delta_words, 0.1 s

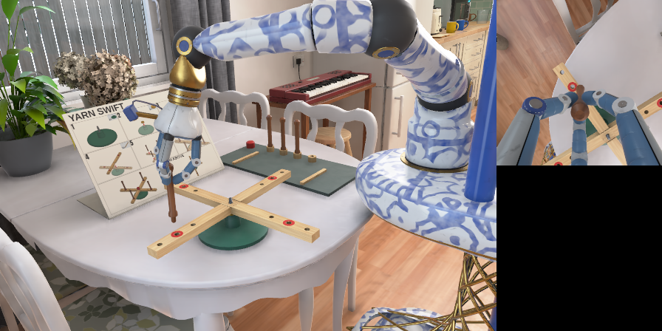R -175 302 721, -29 95 -8, 23 15 96, 8, tips 0 -11 145, 11 6 145, -11 7 145. Base. Camera 499, -2 37 93, 100 6 0

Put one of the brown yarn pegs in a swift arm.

R right 2 down 9 near 12 tipright 1 close 8t500516491i480487486m522490486
